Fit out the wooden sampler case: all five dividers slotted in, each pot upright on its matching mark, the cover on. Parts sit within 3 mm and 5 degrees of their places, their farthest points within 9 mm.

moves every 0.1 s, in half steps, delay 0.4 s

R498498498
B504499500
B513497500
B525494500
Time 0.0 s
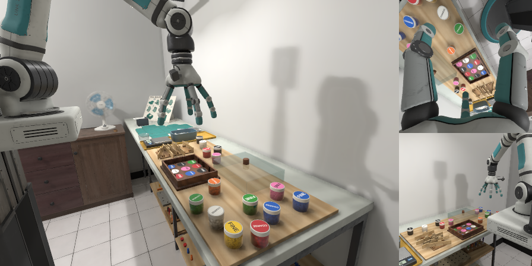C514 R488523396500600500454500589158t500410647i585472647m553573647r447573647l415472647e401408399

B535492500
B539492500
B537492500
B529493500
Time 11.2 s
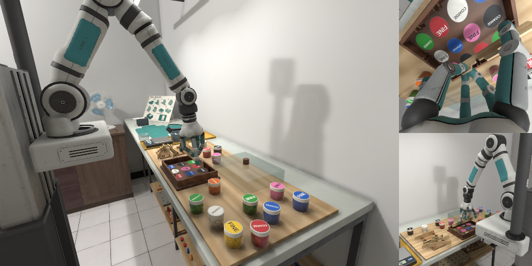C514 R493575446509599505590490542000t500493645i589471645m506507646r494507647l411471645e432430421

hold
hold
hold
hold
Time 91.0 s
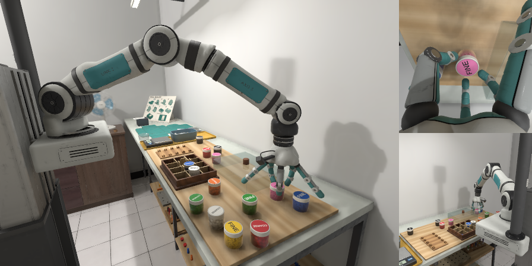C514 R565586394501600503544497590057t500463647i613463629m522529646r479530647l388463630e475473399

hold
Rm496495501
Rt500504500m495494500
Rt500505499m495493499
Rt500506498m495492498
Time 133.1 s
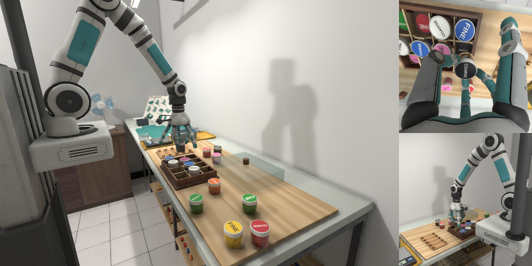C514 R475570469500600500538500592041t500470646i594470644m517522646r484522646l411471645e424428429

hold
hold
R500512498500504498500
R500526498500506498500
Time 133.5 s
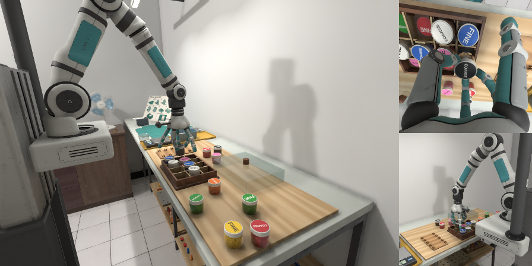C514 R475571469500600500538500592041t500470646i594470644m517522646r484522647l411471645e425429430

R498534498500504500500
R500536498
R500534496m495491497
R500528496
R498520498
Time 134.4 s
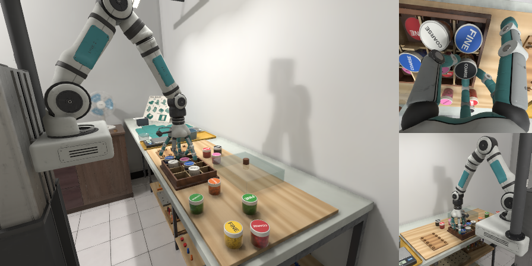C514 R475582469500600500541500591041t500470646i594470644m517522647r484522647l411471645e432434435

R500500498t500509496m496493497r503494497
R500502498t500503499m499498499r501498499
Rt500499500m501500500r500501500
Rm501501500
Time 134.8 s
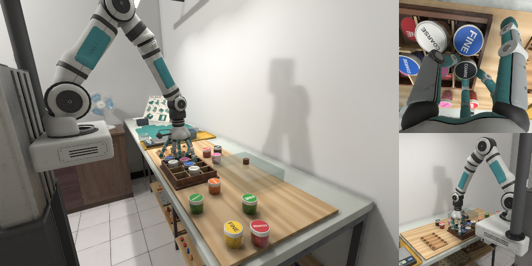C514 R475584469500600500541500591041t500470646i594470644m517523647r484522647l411471645e432434436

Rt500499500r500501500
R500496498t500499500m501501500r499501500
R500478498t500497500m502502500r498502500
R500460496t500494500i506498496m504506500r495506500l492497496
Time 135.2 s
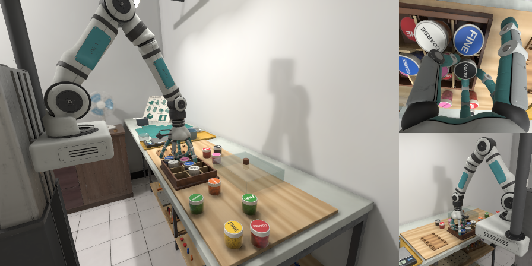C514 R475584469500600500541500591044t500469647i594470644m518524647r483523647l411471645e433434436

R502454488500504500500i511497493r495506500l487496492
R507458480500506500500t500497500i514495490l483494489
R513466468500506500500i512496490l485495489
R521476455500508500500t500501500i508497493l489497492
R528484441500508500500i504499497l494498495
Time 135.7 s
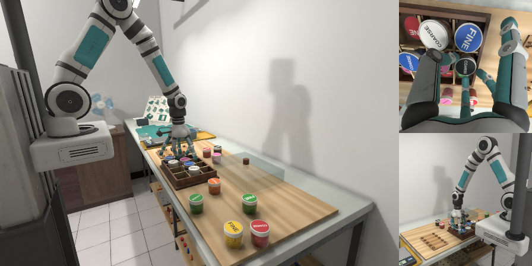C514 R475579468501600500541500591053t500464647i596469642m521527647r480527647l407470644e429431432

R534488429500508500500i504499496l497499497
R540492417500508500500i503499497l498500498
R544496409500508500500i503499497l499500499
R545498405500510500500
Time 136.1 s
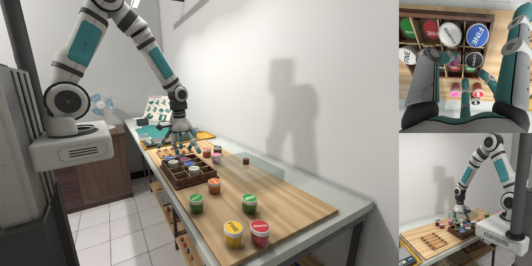C514 R479572461501600500546500589059t500463647i608465633m522530647r478530647l390464632e427429426

R545498403498512500500
R547498403498512500500
R547498403498512500500
R547498403498512498500
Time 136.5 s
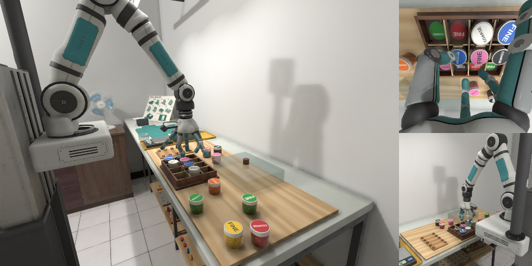C514 R489571440500600501553499585058t500463647i612464629m522530647r478530647l387464629e430428418

R545500403498512498500
R545500403500512500500
R547498403500512500500
R547498403498512498500
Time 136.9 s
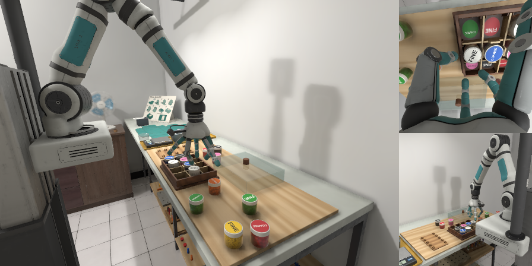C514 R498571422500600500559500581058t500463647i613463629m522530647r478530647l387464629e435430411

R547498405498512498500
R545498405498512500500
R545498405498512500500
R545498405500512498500
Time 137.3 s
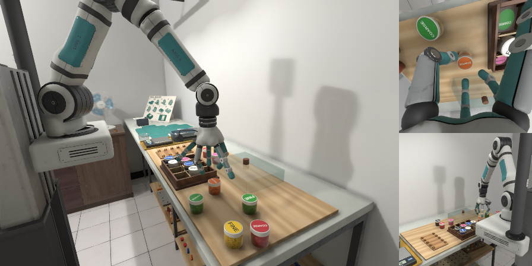C514 R509571400500600501566500575058t500463647i613463629m522530647r478530647l387464629e441433402

R545498405500510498500
R544500409498510500500
R540502415498508500500
R536506425498508498500
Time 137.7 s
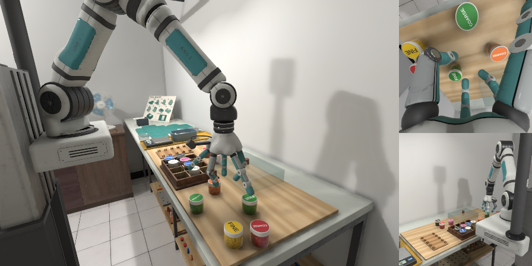C514 R519571379500600500573500568058t500463647i613463629m522530647r478530647l387464629e447439393

R530510437500508498500
R523518451500506500500
R515522464498506500500
R507526480498506498500
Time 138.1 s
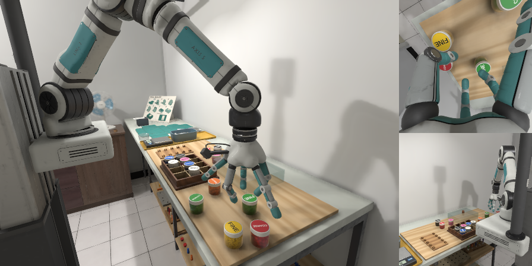C514 R528572360500600500577500563058t500463647i613463629m522530647r478530647l387464629e454446385

R502526492
R500516498
hold
hold
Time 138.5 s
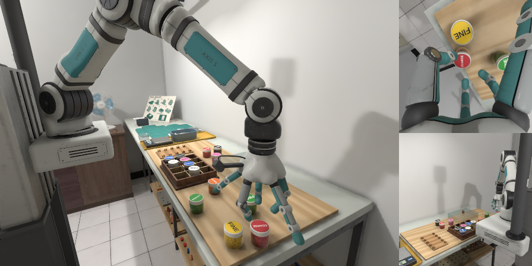C514 R533576349500600500581500559058t500463647i613463629m522530647r478530647l387464629e458453380

hold
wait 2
R494498504
hold
R496496502
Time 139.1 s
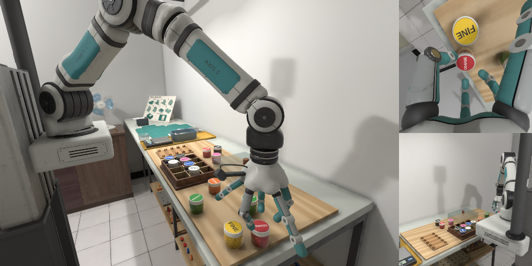C514 R534579349500600500581500559058t500463647i613463629m522530647r478530647l387464629e459454379

hold
hold
R496518498t500502500m498498500r502498500
R496536498t500505500m496495500r504495500
R498532498t500505500
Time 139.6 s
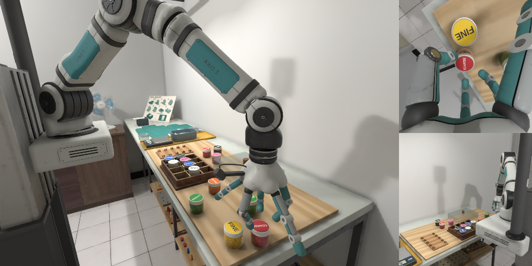C514 R533579349500600500581500558058t500463647i613463629m522530647r478530647l387464629e459454380

R500516500t500505500m496495500r504495500
Rt500505500m496495499r504495499
Rt500505500m496495500r504495500
R496498500t500501499m498498499r501498499
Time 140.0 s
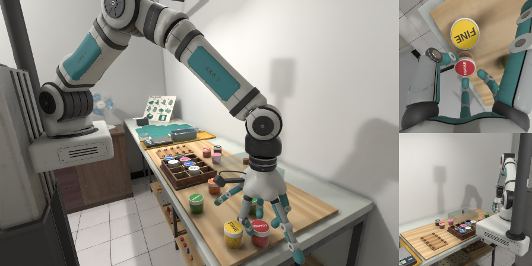C514 R533585349500600500581500559049t500467647i613463629m519526647r481526647l387464629e461457379

Rt500505497i498501502m496495497r503496497l502500502
R498498500t500510496i494502505m494493496r505493496l506502505
R498496500t500512495m494492496r507492496
R498492502i494502505m494492496r506492496l506502505
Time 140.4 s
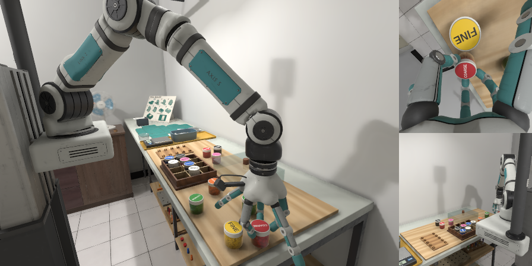C514 R533586349500600500581500559043t500470647i613464629m517523648r483523647l387464629e461457379

R498486502i494502505l506502505
R498472500500502500500i494502505l506502505
R496460500i494502504l506502504
R494450504500506500500i494502504l506502504
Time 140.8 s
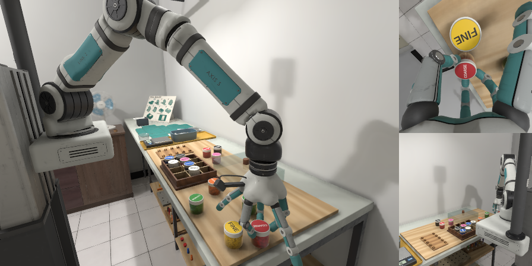C514 R533586349500600500581500558041t500471646i607465634m517523647r483523646l393465634e461457379

R494448510500512500500i493502504l505502503
R492452516500514500500i493502504l506502503
R489456522500516500500i493502504
R487460530500516500500i494502503l505501502
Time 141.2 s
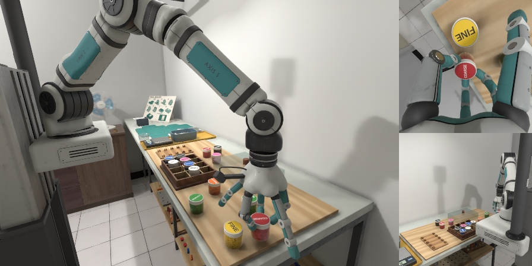C514 R533578349500600500583500556041t500471646i600468640m517523647r483523646l401468640e458453380

R483468538500516500500l505501502
R481474545500518500500
R477478551502520500500
R476484557502522500500
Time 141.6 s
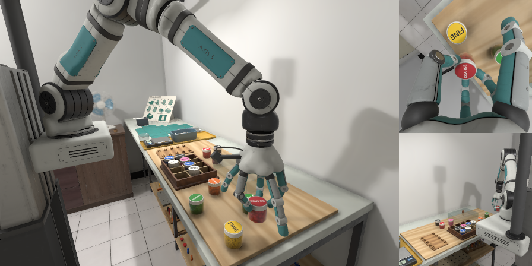C514 R532569354500600500589500546041t500471646i592470644m517523647r483523646l407470643e454447383

R474490563500522500500
R470494577500524500500
R464498589500526502500
R463498597502526500500
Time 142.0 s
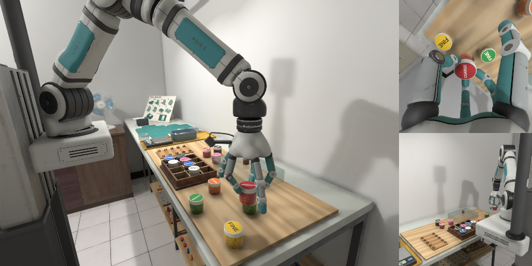C514 R527565366501600500595500530041t500471646i590471645m517523647r483523646l411471645e449441389

R461498599502526500500
R459496599500526500500
R461498599500526500500
R461498599502526500500
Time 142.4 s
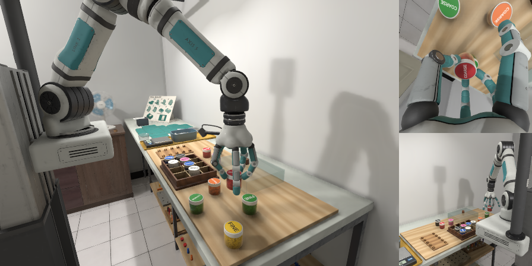C514 R521564384500600500599500514041t500471646i590471645m517523647r483523646l411471645e444436397

R461498599502526500500
R461498599502524500500
R463498599502524500500
R461498599502522502500
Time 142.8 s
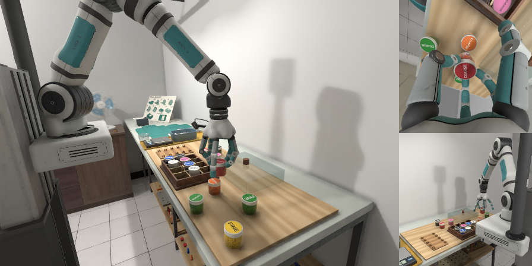C514 R513564406501600499600499494041t500471646i590471645m517523647r483523646l411471645e438432406

R461498599502520502500
R461498597502520500500
R463500597502518500500
R464502591502516500500
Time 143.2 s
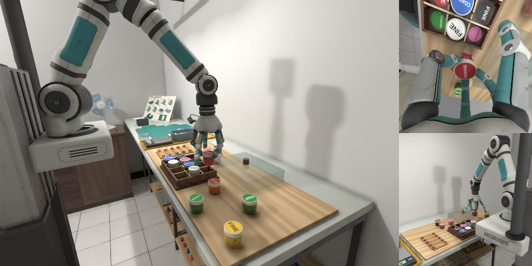C514 R505564428500600499597500476041t500471646i590471645m517523647r483523646l411471645e434430414

R468506581502516500500
R474512565502516500500
R481516549502514500500
R489520528502510500500
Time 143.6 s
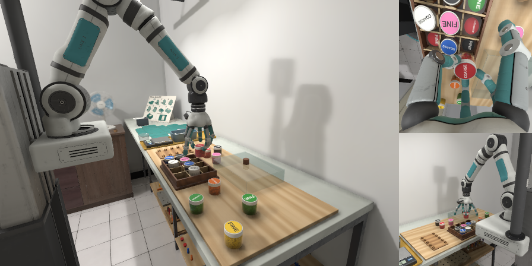C514 R496565452500600500592499461041t500471646i590471645m517523647r483523646l411471645e431429422

R494522512
R498516502500502500500
hold
hold
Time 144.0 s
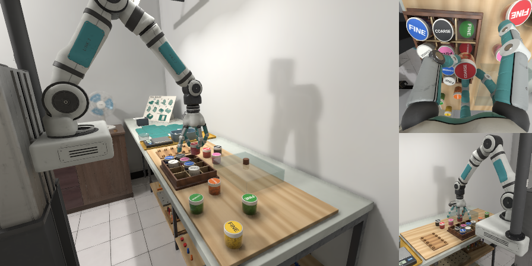C514 R493569461500600500588500453041t500471646i590471645m517523647r483523646l411471645e432431427

R498498496
hold
hold
hold
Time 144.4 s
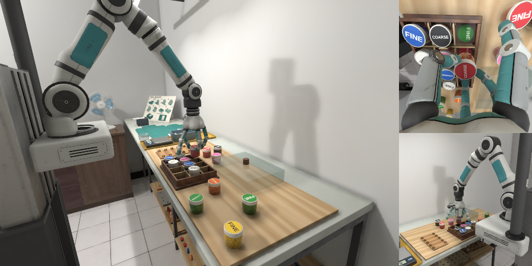C514 R493571462501600500588499453041t500471646i590471645m517523647r483523646l411471645e433432428

hold
R500498496
R500498494
hold
R500498496
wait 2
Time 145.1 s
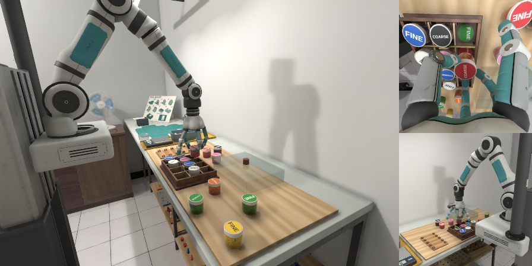C514 R493571461500600500588499453041t500471646i590471645m517523647r483523646l411471645e433432428

R500512498
R500526498
R498534498
R498534498
R498534498
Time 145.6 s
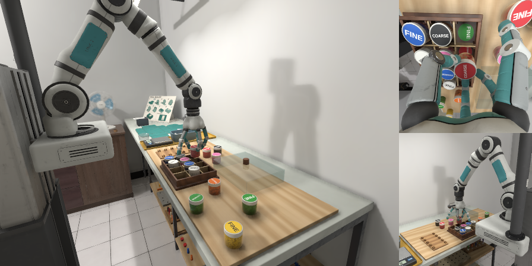C514 R493573461500600500588499453041t500471646i590471645m517523647r483523646l411471645e434433428

R500528498
R500520498
R498512498m494491495r505492496
R498504496
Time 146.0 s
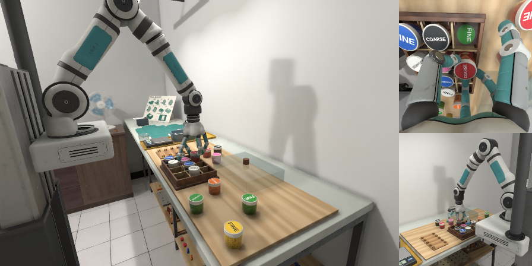C514 R493580461500600500588499453041t500471646i590471645m517523647r483523646l411471645e439436431

hold
hold
hold
R500500498t500506498m497496498r502496498
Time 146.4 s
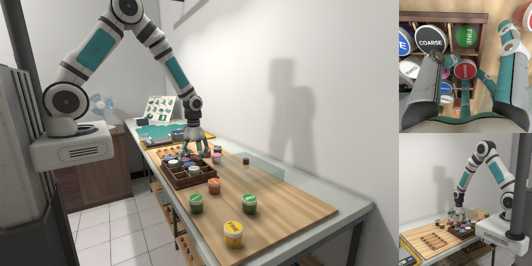C514 R493583461500600500588499453041t500471646i590471645m517522646r483523646l411471645e441438432

Rt500501500m500500501r500499500
R500500498t500499500m500501500r500501500
hold
Rt500499499m500500499r500500499
R498496498t500499500m501501500r499501500
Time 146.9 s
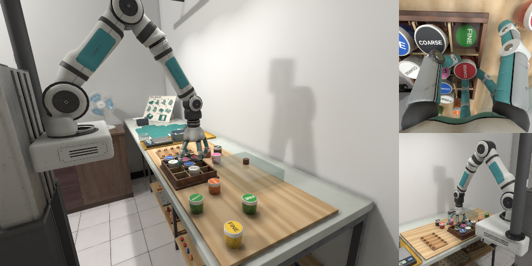C514 R493584461501600500588499453042t500470647i590471645m517523647r483523646l411471645e441438432

R498478498t500495500i502500499m503504500r497504500l498500499
R500460500t500493500i512496493m505506500r496506500l489497494
R506458506t500495500i513496492m504505500l487496492
R514466518i513496492l484495490
R527476533500500502500i511496492l487496491
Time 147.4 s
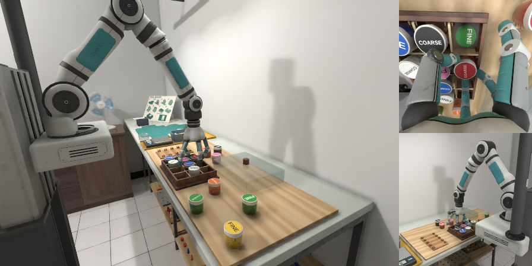C514 R493582461501600500588499453048t500468647i590471645m518525647r481525647l411471645e440437432

R537482549i509497493l490497493
R548490565i507497494
R556494575l497499497
R560496580
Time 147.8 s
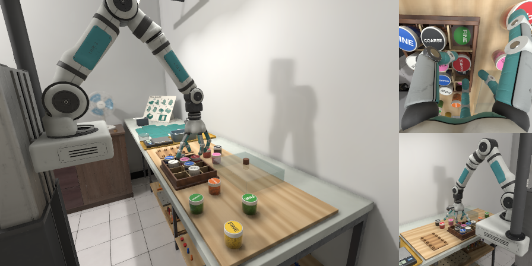C514 R496575466500600500588500453059t500463647i606466635m522530647r478530646l393465634e438436432

R560498580
R558502576
R554506569
R544510557
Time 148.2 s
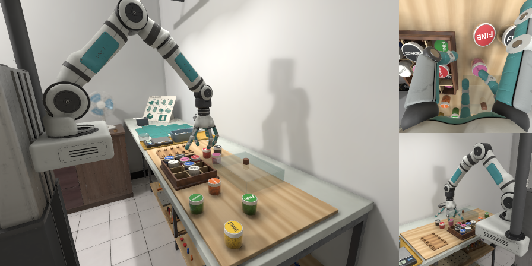C514 R510573484499600499588500453059t500463647i613463629m522530647r478530646l388464630e445444439

R533514541
R519520524
R508522510
R502514502
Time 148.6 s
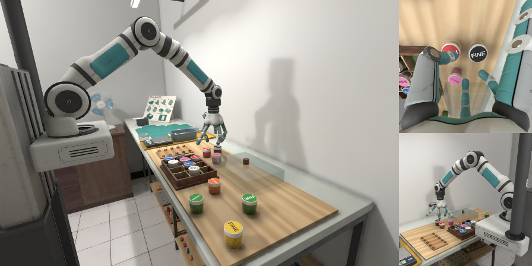C514 R521575497499600499588500453059t500463647i613463629m522530647r478530646l388464629e452456448

hold
hold
hold
R500518496t500502500m498498500r501499500
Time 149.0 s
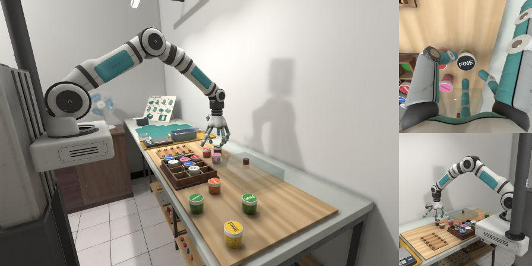C514 R524579501500600500588500453059t500463647i613463629m522530647r478530646l387464629e454461450

R500536496t500505500m497495500r503496500
R500534498m497495500
R500518498t500505500m497495500r503496500
Rt500505500m496496500r503496500
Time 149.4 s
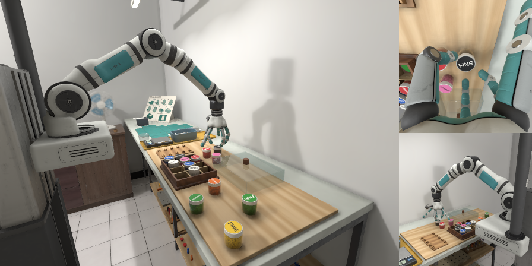C514 R523582501500600500588500453057t500464647i613463629m521529647r478530646l387464629e455462451

Rt500505500m496496500r503496500
Rt500501500m499499499r503496500
Rt500499500m500499499r503496500
Rt500504498m497496498r501498499
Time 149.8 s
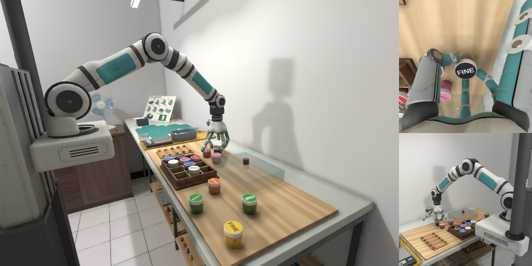C514 R524586501500600500588500453045t500470647i613463629m518524647r482525647l387464629e456465452

R498496498t500510496i498501502m495493497r503496497l504501504
R498492498t500514494i494502505m493491496r504494496l506502505
R500486498i493502506m494491496r505493496l506502505
R500474498i494502505m494490496l506502505
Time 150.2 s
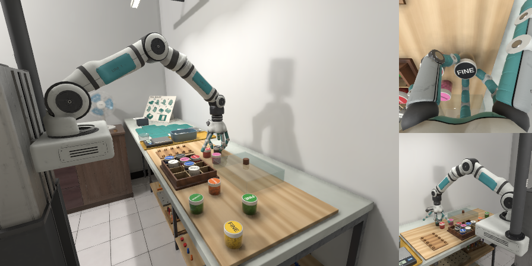C514 R524586501500600500588500453043t500469647i613463629m517524647r484523647l387464629e456464451

R498462496t500511496i494502505l506502505
R496452492i494502505l506502504
R496450488500498500500i494502504l506502504
R491454480l507502504
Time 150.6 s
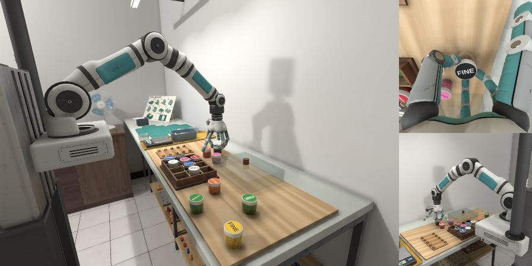C514 R524583501500600500588500453041t500472646i606465635m516524647r483523646l394466635e456463451

R487458472500498500500l507502504
R485464464i496502502l507502504
R481472457500498500500i495502503l506502503
R477478449i494502503l505502502
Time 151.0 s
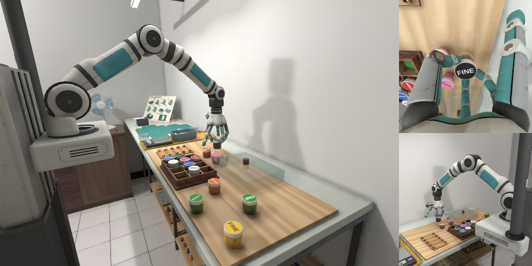C514 R523574499500600500588500453041t500471647i599468640m516523647r483523646l401468640e452457448

R474482441500496500500
R470488431i496501502
R464494423500498502500
R460496413500498502500
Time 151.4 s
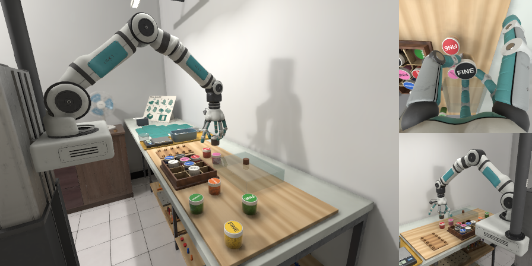C514 R518568490500600500589500455041t500471647i594469643m516523647r483523646l409471644e448448442

R457498405500498500500
R455500401500498500500
R455502405
R464506417498498500500
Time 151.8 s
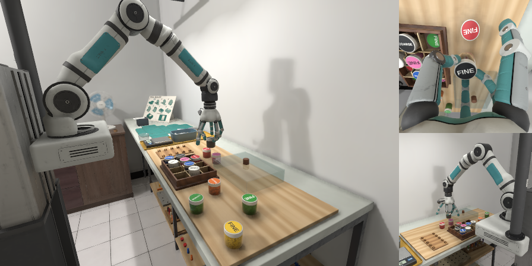C514 R511566474500600500590500457041t500471647i590470645m516523647r483523646l411471645e442439434

R470510435
R481516459500498500500
R489518478
R496512490
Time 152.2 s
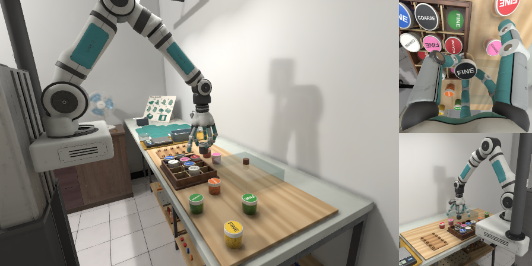C514 R502567454500600500591500458041t500471647i590471645m516523647r483523646l411471645e436432425

R498504496
hold
hold
R498512500
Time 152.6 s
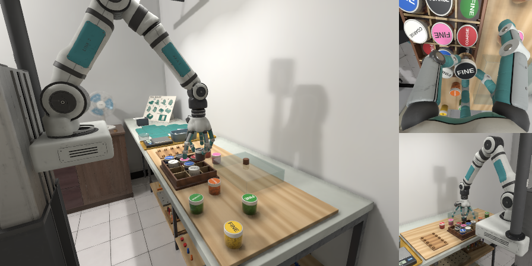C514 R499571449500600501591500459041t500471647i590471645m516523647r483523646l411471645e436432423

R498524502i499501500m495490496r506493497
R500534500
R500536498500500500500
R498534498
R498528498
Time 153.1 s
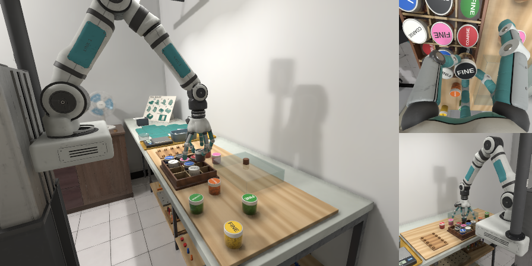C514 R499573449500600500591500459041t500471647i590471645m516523647r483523646l411471645e438433424

R498520498
R500512498
hold
hold
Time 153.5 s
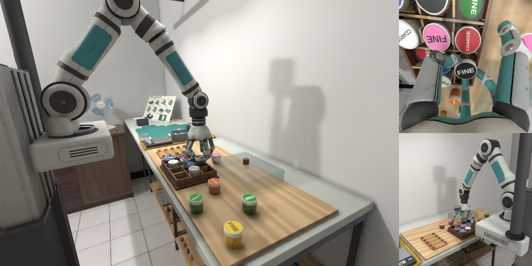C514 R499581449500600500591500459041t500471647i589471645m517523647r484523646l411471645e443437426

R498498498
hold
Rt500509496m496492497r503495497
R498500498t500503499m499497499r501498499
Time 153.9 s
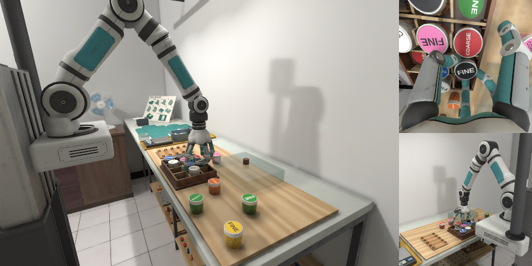C514 R499584449500600500591500459041t500471647i589471645m517523647r484523646l411471645e444438426

Rt500499500m500501500r500501500
hold
R500500498t500499500m501501500r500501500
Rr499501500
R500496498t500497500i502499499m502502500r498502500l498499499
R498478498t500493500i509497495m504505500r496505500l491497496
